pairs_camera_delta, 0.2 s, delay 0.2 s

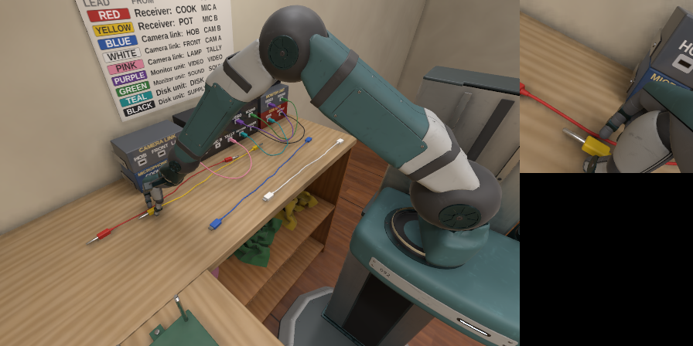R -316 103 719, -21 89 41, -72 -42 55, 15, tips 15 26 125, 15 67 125, 6 43 74. Base. Camera 540, 0 -79 -62

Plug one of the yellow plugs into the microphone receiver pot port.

position x=+0 y=+0 z=+0 rotation rx=+0.1 ry=-0.1 rz=+0.2 grip=-11 thumb thumb_x=+0 thumb_y=+9 thumb_z=+0 index index_x=+0 index_y=-6 index_z=+0 middle middle_x=+0 middle_y=+1 middle_z=+1
